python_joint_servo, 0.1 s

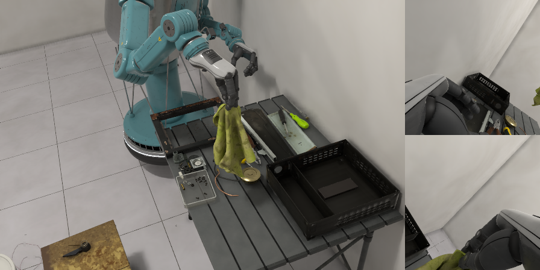R joints 46 52 18 96 35 -82 13, 606 -587 352, 24 -11 -97, 87 -41 26, 0, tips 16 40 126, 22 53 126, 3 49 126. L joints 8 0 -36 109 26 -27 43, 440 -126 157, 4 -95 -31, -100 -3 -1, 32, tips 15 -23 124, 21 -70 126, 4 -70 125. Torso joints 87. Camera 947 -1327 906, -39 68 -62, 90 43 -10
right.servo_j([0.804, 0.913, 0.312, 1.674, 0.617, -1.426, 0.226])
right.gripper.move(0.000)
right.move_thumb(0.016, 0.040, 0.126)
right.move_index(0.022, 0.053, 0.126)
right.move_middle(0.003, 0.049, 0.126)
left.servo_j([0.132, -0.007, -0.636, 1.903, 0.454, -0.465, 0.754])
left.gripper.move(0.032)
left.move_thumb(0.015, -0.023, 0.124)
left.move_index(0.021, -0.070, 0.126)
left.move_middle(0.004, -0.070, 0.125)
torso.move(0.087)

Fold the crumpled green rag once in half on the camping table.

right.servo_j([0.804, 0.903, 0.270, 1.634, 0.601, -1.400, 0.223])
right.move_thumb(0.020, 0.079, 0.104)
right.move_index(0.019, 0.026, 0.112)
right.move_middle(0.005, 0.035, 0.118)
left.servo_j([0.136, -0.006, -0.631, 1.862, 0.481, -0.454, 0.749])
left.move_middle(0.004, -0.071, 0.125)
torso.move(0.111)
